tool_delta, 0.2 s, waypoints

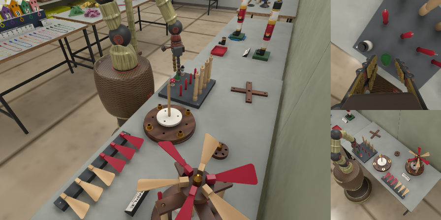R 64 650 1128, 7 100 1, 19 0 -98, 48. Base. Camera 726, -2 66 75, 100 3 0

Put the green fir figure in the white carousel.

R497501538500500500500 B500500500
